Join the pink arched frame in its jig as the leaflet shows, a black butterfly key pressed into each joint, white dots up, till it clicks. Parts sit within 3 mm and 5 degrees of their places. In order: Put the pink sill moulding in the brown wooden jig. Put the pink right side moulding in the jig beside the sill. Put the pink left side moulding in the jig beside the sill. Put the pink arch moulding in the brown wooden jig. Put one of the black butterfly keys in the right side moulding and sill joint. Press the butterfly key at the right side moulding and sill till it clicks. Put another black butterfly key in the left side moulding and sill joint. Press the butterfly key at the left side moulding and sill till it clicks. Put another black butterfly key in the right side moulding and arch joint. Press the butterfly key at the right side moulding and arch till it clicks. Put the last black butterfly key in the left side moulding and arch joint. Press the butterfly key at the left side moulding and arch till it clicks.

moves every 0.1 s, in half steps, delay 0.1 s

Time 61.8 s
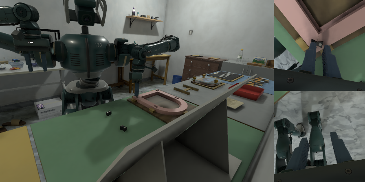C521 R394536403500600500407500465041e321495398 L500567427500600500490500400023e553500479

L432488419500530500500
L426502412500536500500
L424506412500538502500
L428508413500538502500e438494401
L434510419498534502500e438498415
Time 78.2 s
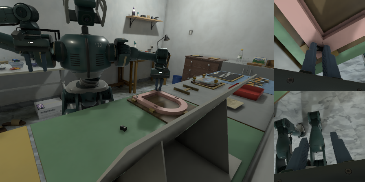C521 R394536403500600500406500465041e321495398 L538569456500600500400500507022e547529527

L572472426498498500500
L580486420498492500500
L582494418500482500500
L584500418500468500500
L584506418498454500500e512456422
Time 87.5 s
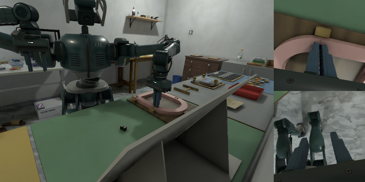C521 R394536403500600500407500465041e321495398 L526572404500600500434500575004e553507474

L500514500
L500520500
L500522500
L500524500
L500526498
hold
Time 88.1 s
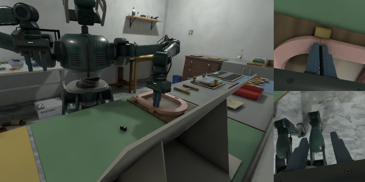C521 R394536404500600500407500464041e321495398 L526573404500600499434501575004e553508473

hold
L500512500
L498496496500500502540
L484470482
L467448465500496500500e483468462
L445460443500490500500e469466429
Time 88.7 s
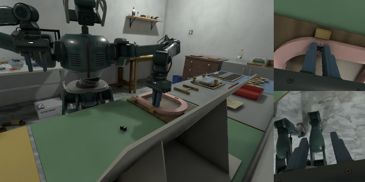C521 R395536403500600500406500465041e321495398 L523568401499600500434500575021e551505469

L426484422500484500500e456474407
L416496414500482500500
L418498414500482500500
L420502416500484500500
L424504422498484500500e432498419
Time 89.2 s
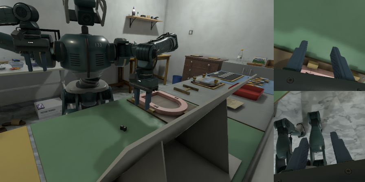C521 R394536403500600500407500465041e321495398 L503564380500600501423499564044e536501443

L439510435498488500500e441504437
L455516451498492500500e453508455
L475520471
L490518486
L498512496
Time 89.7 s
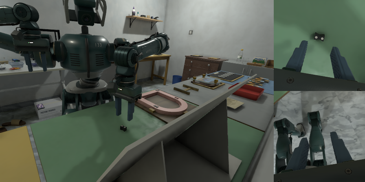C521 R394536403500600500407500465041e321495398 L490568366500600500418500558044e525503432

hold
hold
hold
L502514500
L502528498502498500490
L502536498
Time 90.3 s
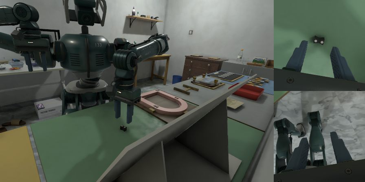C521 R394536403500600500407500465041e321495398 L490571366500600500418500558044e525505431

L500534500500500500500
L500526500
L500516500
hold
hold
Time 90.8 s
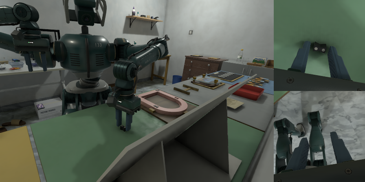C521 R394536403500600500407500465041e321495398 L491578366500600500418500557034e525508430

L500500500
hold
L500500500500500500476
hold
hold
hold
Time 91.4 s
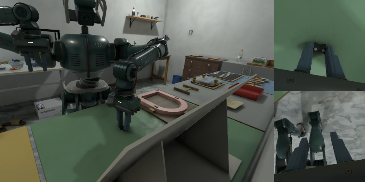C521 R394536403500600500407500465041e321495398 L491578366500600500418500557022e525508430

hold
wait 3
L500488500
L500472502
L508450508
L520438520e519464526
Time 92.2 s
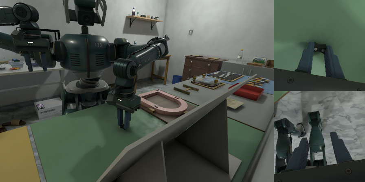C521 R394536403500600500407500465041e321495398 L491574366500600500418500557021e526505432

L547450543500502500500e541466547
L569470567500506500500e563482569
L580488576502508500500e570494583
L582496578502510500500e564498587
L582498578502510500500
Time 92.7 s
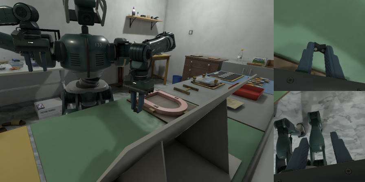C521 R395536403500600500407500464041e321495398 L507564381500600500421500561021e541500451

L584500580500510500500
L584500580500510500500
L582500578502510500500
L582500578502510500500e528518595
L582500578500510498500e520518594
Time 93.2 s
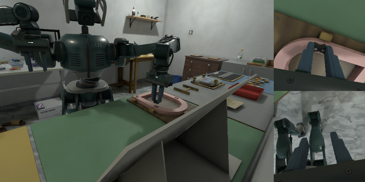C521 R394536403500600500407500465041e321495398 L529564403499600500427500569021e553505478

L582498578500508498500
L582500578502508500500
L578502574502508500500
L571504567502508500500
L557510555
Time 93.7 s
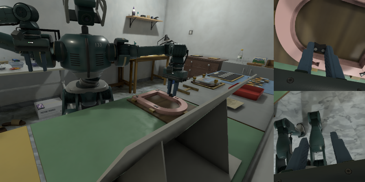C521 R394536403500600500407500465041e321495398 L551564425499600500433500574021e555514501

L543518539500502498500
L524520522
L510518510
L502512504
L500504500
